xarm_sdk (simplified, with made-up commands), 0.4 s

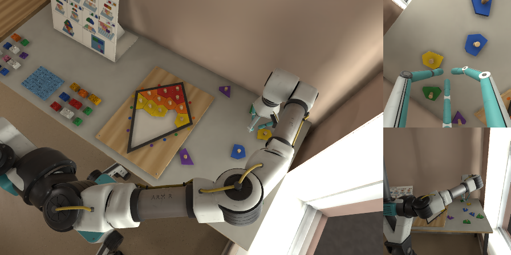R 664 -430 69, -1 1 -100, -35 94 1, 21, tips 0 -17 199, 15 9 200, -15 9 199. Base. Camera 207 -473 941, 31 25 -92, 60 -80 -1
arm.set_servo_cartesian([663.6, -430.3, 68.9, 179.4, -0.1, -159.5])
arm.set_gripper_position(104)
arm.move_thumb(0.0, -16.9, 199.0)
arm.move_index(15.1, 8.8, 199.8)
arm.move_middle(-14.7, 8.5, 199.4)
base.move(0.0, 0.0, 0.0)

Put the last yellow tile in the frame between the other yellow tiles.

arm.set_servo_cartesian([683.9, -477.7, 46.1, 179.9, 0.1, -159.5])
arm.set_gripper_position(105)
arm.move_thumb(0.0, -16.2, 199.0)
arm.move_index(15.3, 8.8, 199.7)
arm.move_middle(-14.3, 8.7, 199.3)
